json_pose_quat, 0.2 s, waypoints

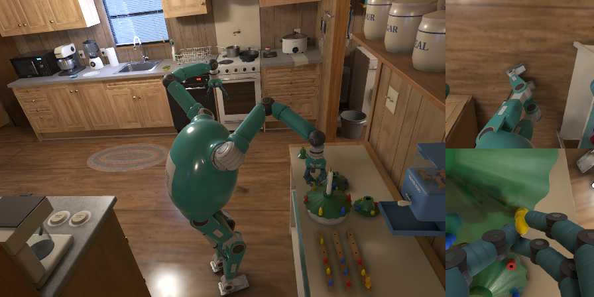R 422 -354 109, -2 -5 -100, -76 65 -2, 0, tips 0 -8 144, 12 13 147, -12 -3 142. L 237 525 270, 0 0 -100, 89 -46 0, 126, tips 0 75 145, 12 -74 147, -12 -74 147. Base. Camera -233 -1244 1000, 22 82 -53, 94 -32 -12
{"right": {"position": [0.422, -0.354, 0.109], "rotation": [0.018, 0.418, -0.908, 0.017], "gripper": 0.000, "thumb": [0.000, -0.008, 0.144], "index": [0.012, 0.013, 0.147], "middle": [-0.012, -0.003, 0.142]}, "left": {"position": [0.237, 0.525, 0.270], "rotation": [0.001, -0.853, -0.522, 0.001], "gripper": 0.126, "thumb": [0.000, 0.075, 0.145], "index": [0.012, -0.074, 0.147], "middle": [-0.012, -0.074, 0.147]}, "base": [0.000, 0.000, 0.000]}

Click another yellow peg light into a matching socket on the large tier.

{"right": {"position": [0.422, -0.354, 0.098], "rotation": [0.019, 0.419, -0.908, 0.018], "thumb": [0.000, 0.010, 0.134], "index": [0.012, -0.012, 0.134], "middle": [-0.012, -0.012, 0.137]}, "left": {"position": [0.237, 0.525, 0.271], "rotation": [-0.002, -0.854, -0.521, 0.002]}}
